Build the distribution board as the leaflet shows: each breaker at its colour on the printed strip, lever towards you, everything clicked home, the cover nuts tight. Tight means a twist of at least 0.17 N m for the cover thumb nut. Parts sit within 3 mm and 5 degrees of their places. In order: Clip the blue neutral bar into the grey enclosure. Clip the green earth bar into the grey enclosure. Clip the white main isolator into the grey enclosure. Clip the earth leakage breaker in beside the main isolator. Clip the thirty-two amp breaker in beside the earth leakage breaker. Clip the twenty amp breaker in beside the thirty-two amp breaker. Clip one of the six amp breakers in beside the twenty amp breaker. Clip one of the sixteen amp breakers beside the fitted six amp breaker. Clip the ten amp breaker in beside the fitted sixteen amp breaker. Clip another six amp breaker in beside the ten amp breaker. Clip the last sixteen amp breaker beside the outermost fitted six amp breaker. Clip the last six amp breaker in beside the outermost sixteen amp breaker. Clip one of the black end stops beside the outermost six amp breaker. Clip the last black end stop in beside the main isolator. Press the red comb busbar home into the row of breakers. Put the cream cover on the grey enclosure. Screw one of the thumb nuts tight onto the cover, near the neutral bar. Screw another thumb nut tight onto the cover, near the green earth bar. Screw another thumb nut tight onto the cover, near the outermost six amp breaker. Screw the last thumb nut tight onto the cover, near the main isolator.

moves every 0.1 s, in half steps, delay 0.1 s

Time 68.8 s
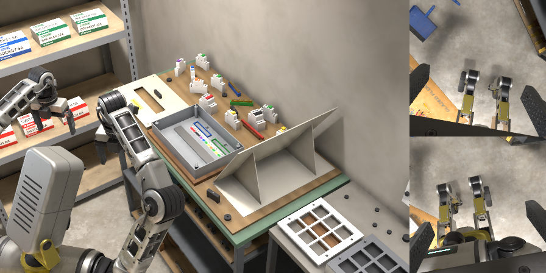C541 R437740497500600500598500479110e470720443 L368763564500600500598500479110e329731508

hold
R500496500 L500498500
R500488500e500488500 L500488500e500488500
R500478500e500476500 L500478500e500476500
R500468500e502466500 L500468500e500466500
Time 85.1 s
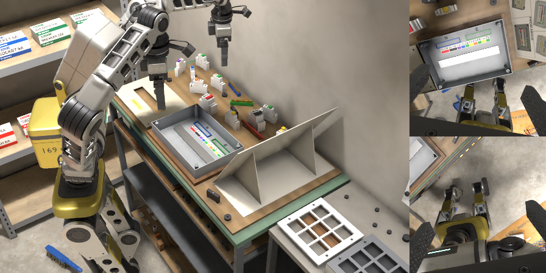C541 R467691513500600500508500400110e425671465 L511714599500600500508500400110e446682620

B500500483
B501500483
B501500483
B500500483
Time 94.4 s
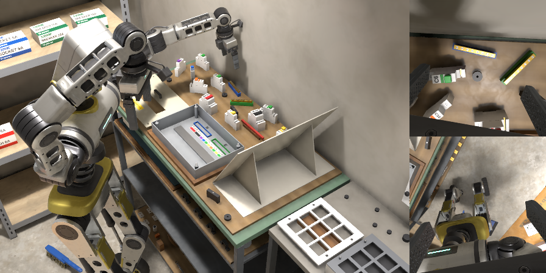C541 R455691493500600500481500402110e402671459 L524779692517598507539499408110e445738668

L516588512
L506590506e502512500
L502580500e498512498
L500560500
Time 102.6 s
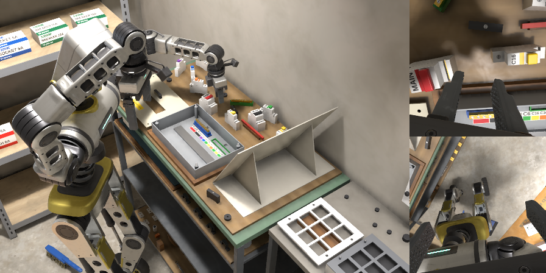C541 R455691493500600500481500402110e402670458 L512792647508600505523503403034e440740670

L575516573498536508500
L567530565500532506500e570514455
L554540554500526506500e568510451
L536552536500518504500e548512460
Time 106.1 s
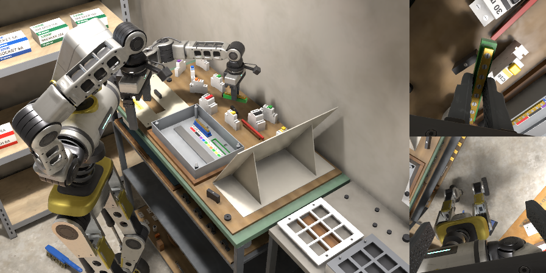C541 R455691493500600500481500402110e402670458 L524791641501600501454501411014e455744662

L457502380498542502500
L459506380498542500500
L461518384500540500500
L463534394500536502500
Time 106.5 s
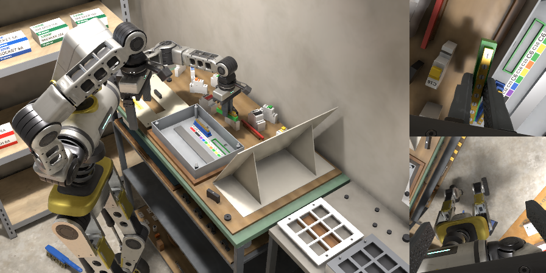C541 R455691493500600500481500402110e402670458 L515792615501600500429501430014e458746660

L471554420498528502500
L482568448498520500500e512522484
L490570472
L496560488500504500500
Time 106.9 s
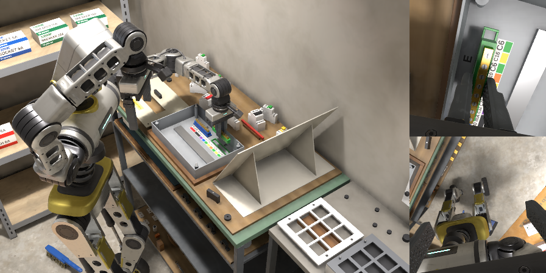C541 R455691493500600500481500402110e402670458 L509804599500600500417501445014e462752655

L500536496
L500512498
hold
hold
L500508502
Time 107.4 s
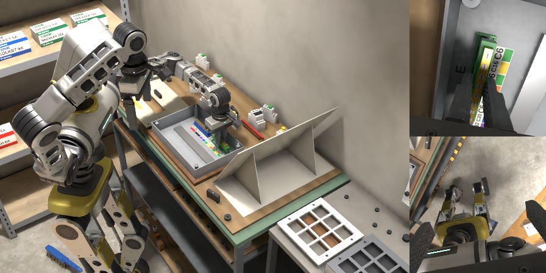C541 R455691493500600500481500402110e402670458 L509811598500600500416500445014e463754654

L500518502
L500524502
L500524500
L500524500498500500500
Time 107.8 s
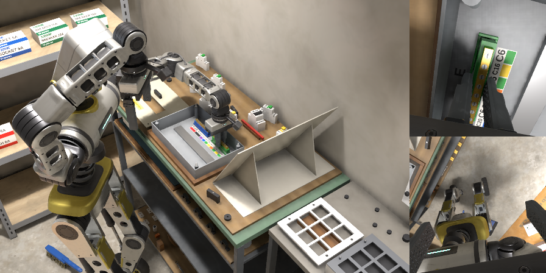C541 R455691493500600500481500402110e402670458 L509814599500600500416500445014e462756654

L500528500
L500530500
hold
hold
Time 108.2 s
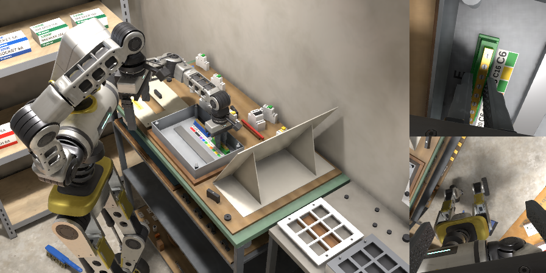C541 R454691493500600500481500402110e402670458 L509815598501600500416500445014e462756653

L500512500
L500500500
L500496500
hold
hold
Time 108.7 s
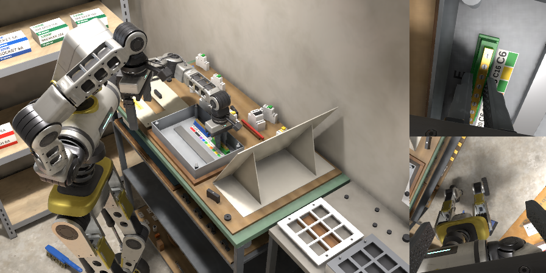C541 R455691493500600500481500402110e402671458 L509815598500600500416500445014e462756654

hold
L500496500500500500510
hold
hold
L500500500
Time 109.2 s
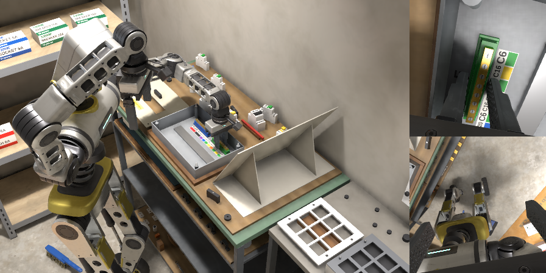C541 R455691493500600500481500402110e402670459 L509814598501600500416501445024e462756654

L500496500
L500472502500498500500
L498444506500494500500
L496426522500482500500
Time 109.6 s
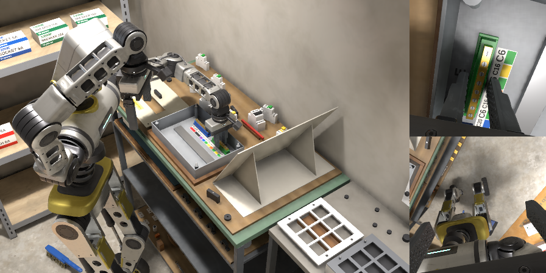C541 R455691493500600500481500402110e402670458 L509812599501600500417500445024e462755654

L490422542500468500540
L485434574500444502500
L481454598500424502500
L479478612500414500500
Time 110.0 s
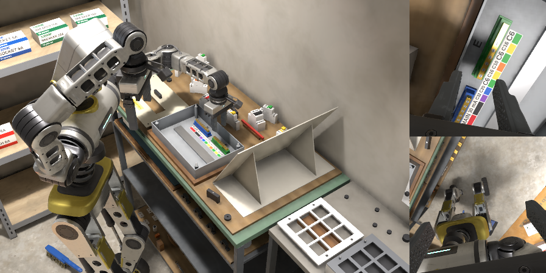C541 R455691493500600500481500402110e402670458 L507796608501600500433500425054e457748660

L477494616500410500500
L477500616500408500500
L479500616500408500500
L479502616500410500500
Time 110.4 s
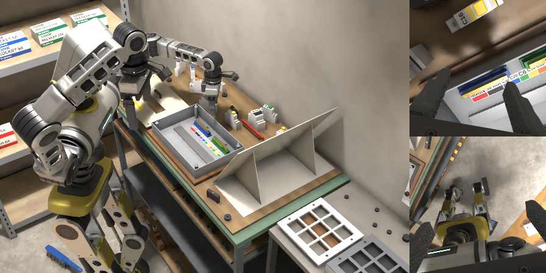C541 R455691493500600500481500402110e402670458 L502793633501600500495500400064e440741670

L479508612500414500500
L481516590500430500500
L487520564500450502500
L494514534502474502500
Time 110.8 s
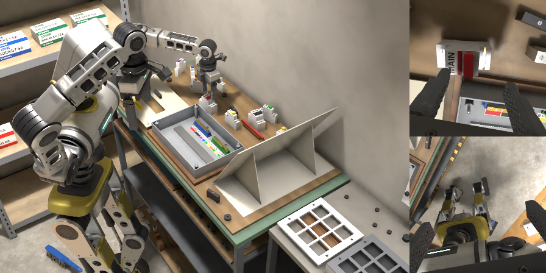C541 R455691494500600500481500402110e402670458 L498795657501600500555499416064e428733674

L498506510502492500500
hold
hold
hold
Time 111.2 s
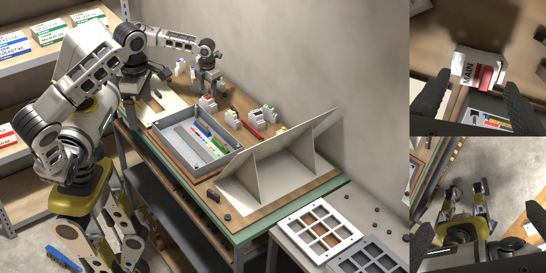C541 R455691493500600500481500402110e402670458 L497797661500600501565500424064e427733674

hold
L502500498
hold
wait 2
L500520500498500500500
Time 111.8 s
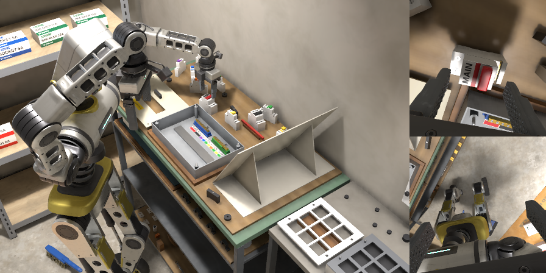C541 R455691493500600500481500402110e402670458 L497797661500600501564500423064e427733674

L500540498
L500546498
L500540500
L500524502
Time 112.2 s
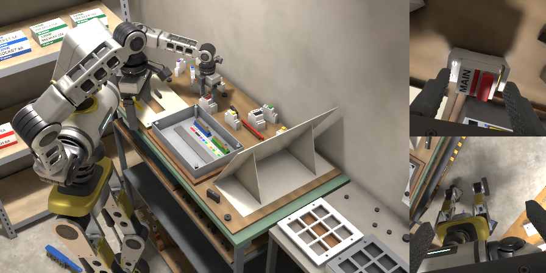C541 R455691493500600500481500402110e402670458 L497803660500600500564500423064e428734674

hold
hold
L500498500500500500490
hold
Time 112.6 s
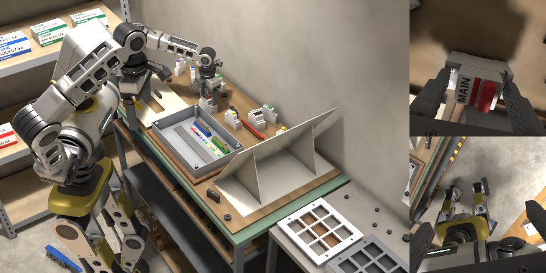C541 R455691493500600500481500402110e402670458 L497806661500600500564500423064e428734674

L500500500
hold
L500500500500500500460
L500500500500500500460
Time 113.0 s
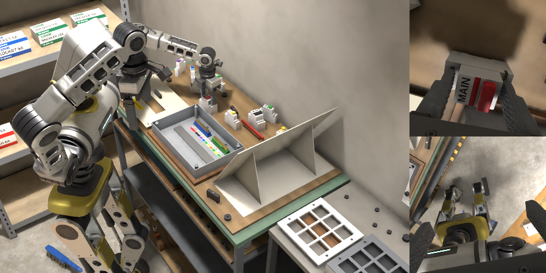C541 R455691493500600500481500402110e402670458 L497806661500600500564500423044e428734674

L500500500500500500490
L500500500500500500490
L500500500500500500490
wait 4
L500472498
L498440496500504500500
L492414488500514500500
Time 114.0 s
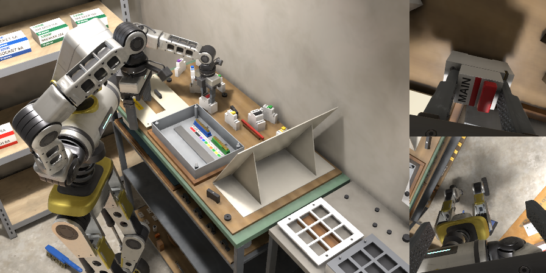C541 R455691494500600500481500402110e402670458 L497802660500600500564500423044e428734674

L484406476500530500500e482492504
L472418454500554500500e480498504
L459440436500576500500
L451466426500586500500
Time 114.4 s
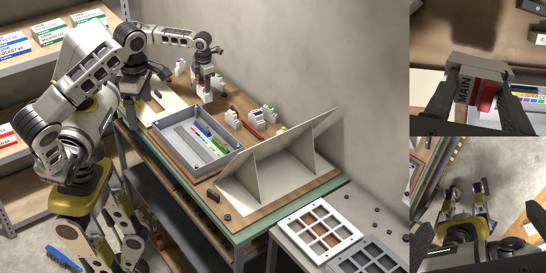C541 R455691493500600500481500402110e402670459 L493784653500600500537500407044e424732674

L451484424500590502500
L451496424500590502500
L451504424498590502500
L451516426498590500500
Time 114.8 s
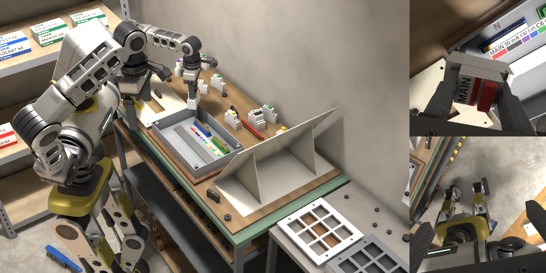C541 R455691493500600500481500402110e402670459 L482781637500600500470500404044e421731675

L453530428500586500500
L461550440500570500500
L472566456498552502500
L484568474498530502500
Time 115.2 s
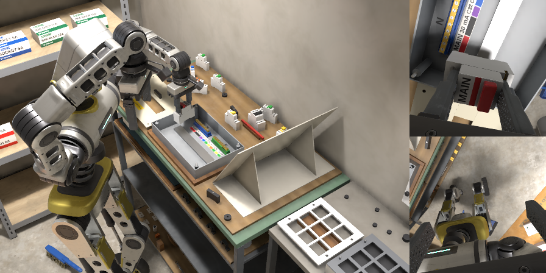C541 R455691493500600500481500402110e402670459 L473790623500600500422500437044e422731675

L492560488500514500500
L496536496
hold
L500498500500500500500
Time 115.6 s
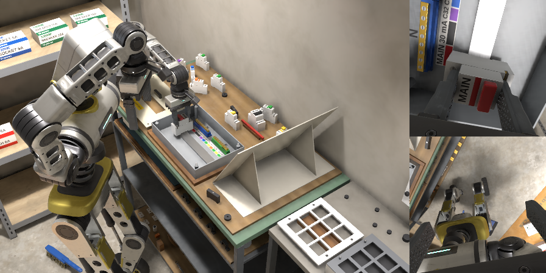C541 R455691493500600500481500402110e402670459 L471801620500600500416500445044e425732674

hold
hold
L502506500
L502514500500500498500
L500520502
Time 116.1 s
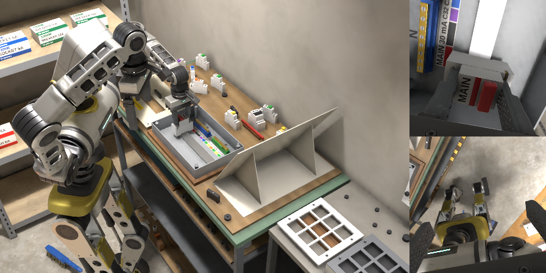C541 R455691493500600500481500402110e402670458 L471802620500600500416500445044e426733674

L500522500
L500522500
L500526500
L500528500
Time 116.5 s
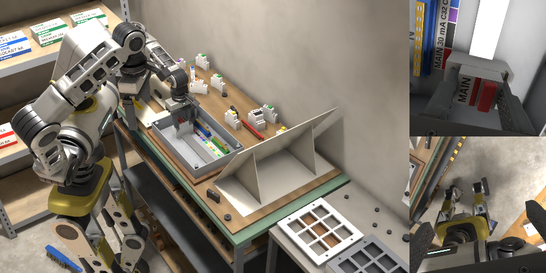C541 R455691493500600500481500402110e402670458 L471804620501600500416501446044e426733674

hold
hold
hold
L500510500
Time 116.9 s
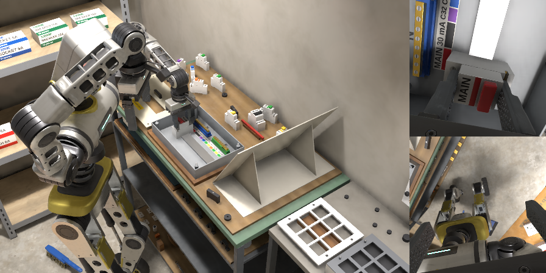C541 R455691493500600500481500402110e402670458 L471805620500600500416500445044e426733674

L500498500
L500494500
hold
hold
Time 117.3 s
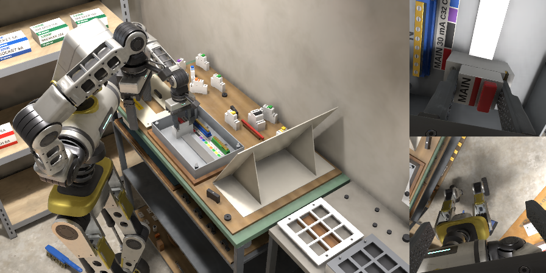C541 R455691493500600500481500402110e402671459 L471805620500600500416500446044e426733674

hold
L500496500500500500511
hold
L500496500
hold
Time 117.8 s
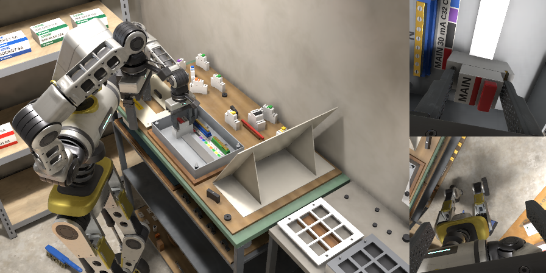C541 R455691493500600500481500402110e402670459 L471804620500600500416500445055e426733674

L500496500
L504472500500498500500
L510444502500494500500
L528428504500484500500
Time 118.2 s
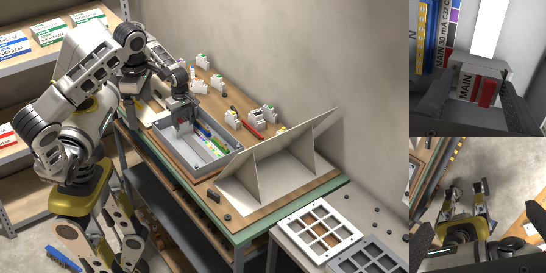C541 R455691493500600500481500402110e402670459 L472801620500600500416500445055e426733674

L550426508500472500509
L582442511500456500500
L610462517500440500500
L624482519500432500500e588536471
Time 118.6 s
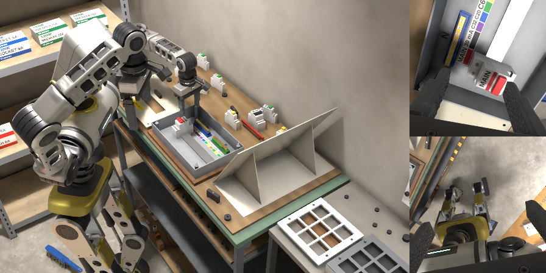C541 R455691493500600500481500402110e402670458 L482786622501600500430501429064e432735673

L628496519500430500500
L628502519500430500500
L628504521500430500500
L628504521502430498500
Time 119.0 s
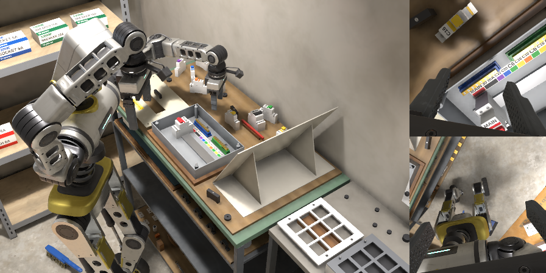C541 R455691493500600500481500402110e402670458 L510784626499600499475499403064e451743665

L626506519502432498500
L616522519502438498500
L602538517502444498500
L570552513504462498500
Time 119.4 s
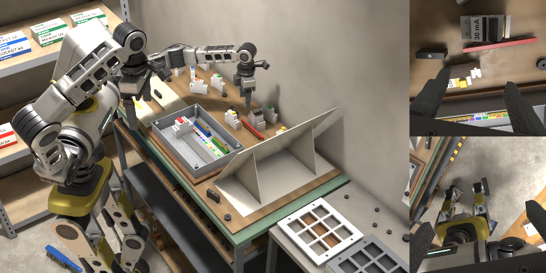C541 R455691493500600500481500402110e402670458 L536786630499600499525499403064e469746649

L540558508504480498500e520508466
L518542506502492498500
hold
hold
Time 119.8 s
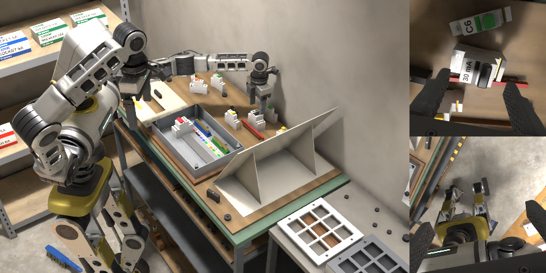C541 R455691493500600500481500402110e402670458 L547796632499600500543500410064e476747640

hold
L500502500
hold
L498502500
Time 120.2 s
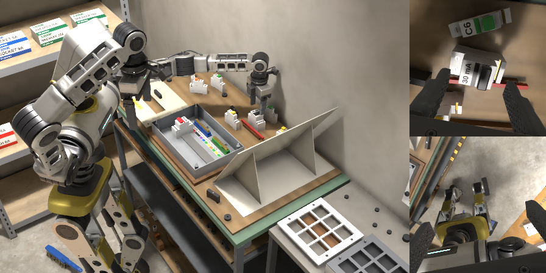C541 R455691493500600500481500402110e402670458 L547796632500600500543500410064e476747640

hold
hold
hold
L500522500500498500500
